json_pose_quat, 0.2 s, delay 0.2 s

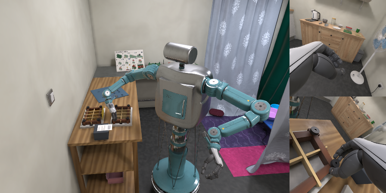R 300 -480 64, 0 0 -100, 43 90 0, 30, tips 15 24 124, 24 69 126, 6 69 125. L 505 423 222, 78 -25 -57, -31 -95 0, 13, tips 15 -33 124, 21 -61 125, 4 -61 125. Base. Camera 1219 625 1020, -68 -56 -47, -63 78 -1
{"right": {"position": [0.300, -0.480, 0.064], "rotation": [0.001, 0.222, 0.975, -0.001], "gripper": 0.030, "thumb": [0.015, 0.024, 0.124], "index": [0.024, 0.069, 0.126], "middle": [0.006, 0.069, 0.125]}, "left": {"position": [0.505, 0.423, 0.222], "rotation": [0.074, 0.876, -0.137, 0.457], "gripper": 0.013, "thumb": [0.015, -0.033, 0.124], "index": [0.021, -0.061, 0.125], "middle": [0.004, -0.061, 0.125]}, "base": [0.000, 0.000, 0.000]}

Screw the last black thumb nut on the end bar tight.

{"right": {"position": [0.300, -0.481, 0.065], "rotation": [0.002, -0.078, 0.997, 0.000], "middle": [0.006, 0.070, 0.125]}, "left": {"middle": [0.004, -0.060, 0.125]}}
